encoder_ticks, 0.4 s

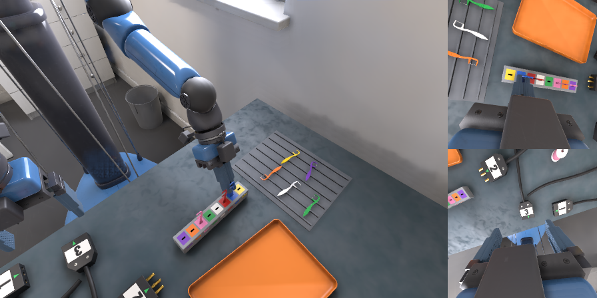R joints -21 18 86 0 -103 21, 511 -46 178, 0 0 -100, 0 -100 0, 94. L joints 12 4 76 10 -49 -3, 557 287 57, 53 -2 -85, 20 -97 15, 3. Torso joints 814. Camera 806 119 547, -55 35 -76, 55 84 -1
1804,2249,3022,2048,872,2292,94,2184,2088,2915,2162,1494,2020,3,814

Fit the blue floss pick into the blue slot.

1804,2250,3022,2048,872,2292,94,2184,2093,2894,2165,1510,2016,0,814
